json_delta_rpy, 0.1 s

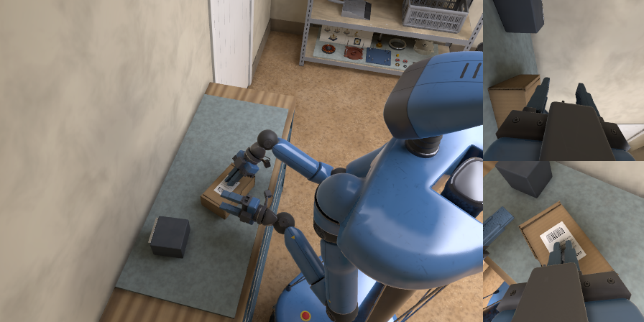R 543 178 94, 19 66 -72, 97 -24 4, 10. L 465 272 148, 91 41 4, 3 -16 99, 54. Base. Camera -142 754 1336, 46 -43 -78, -68 -74 0

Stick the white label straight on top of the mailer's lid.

{"right": {"position": {"x": -1.2, "y": 1.8, "z": 6.0}}, "left": {"grip": 0.63}}
